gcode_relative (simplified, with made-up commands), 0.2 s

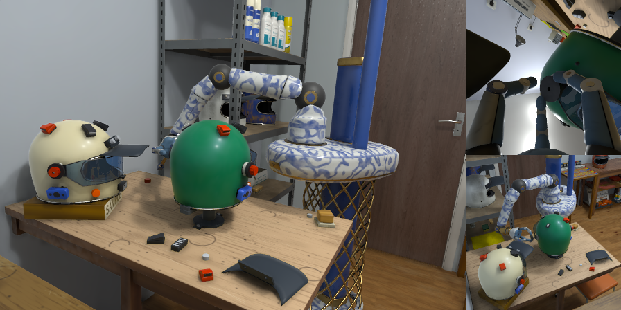R 554 -109 196, 39 92 2, -92 39 0, 38, tips 0 -20 143, 28 11 146, -28 12 146. Base. Camera 908 915 429, -49 -84 -21, -87 49 5

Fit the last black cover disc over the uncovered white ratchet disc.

G91 G1 X7.2 Y3.7 Z-1.2 A0.4 B0.2 C1.4 S22.8
